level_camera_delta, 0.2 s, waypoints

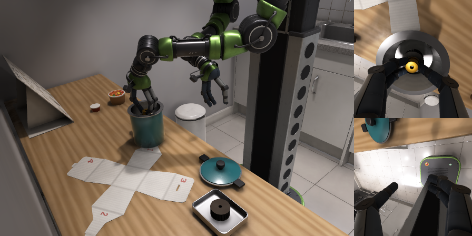R 125 487 928, 26 91 -34, -55 42 72, 62, tips 0 -40 145, 12 39 147, -12 39 147. L -153 482 888, 8 100 -5, -85 9 51, 19, tips 0 18 145, 12 -18 146, -12 -18 146. Base. Camera 1440, -4 51 86, 100 7 0

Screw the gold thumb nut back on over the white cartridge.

R500500500500500500501t500500500i500500500m500501500 L500504500500518500485t500488496i500507497m500510497 B500500500
